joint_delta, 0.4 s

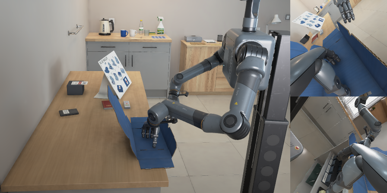R joints -3 64 -32 115 99 -47 -94, 375 -201 811, 24 22 -95, -18 97 18, 95, tips 17 -9 123, 29 102 125, 6 103 124, -18 102 121. L joints 10 40 -38 108 56 -56 -36, 469 111 818, 6 1 -100, -30 95 -1, 80, tips 18 3 123, 28 -92 124, 6 -94 125, -17 -94 121. Torso joints 737. Base. Camera 384 1426 1519, 9 -94 -34, -99 -10 3

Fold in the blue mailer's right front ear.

R524486491483494489511501t500500501i500500500m500500500r500500500 L500495494477504510484497t499496501i500499500m500501500r500500500 T499 B500500500
